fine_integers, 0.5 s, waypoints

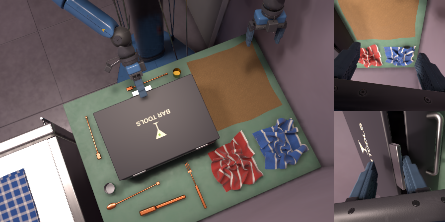R 316 -170 173, 79 1 -61, -61 -1 -79, 44. L 337 298 304, 34 -10 -94, 28 96 0, 94. Base. Camera 674 -210 1339, -21 8 -97, 37 93 0
31612,-17006,17290,-16900,16589,-8153,4430,33703,29789,30406,3935,27545,-676,9400,0,0,0

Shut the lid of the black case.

31187,-16993,13878,-16915,16599,-8146,4405,33709,29802,30393,3934,27546,-677,9400,16,7,0
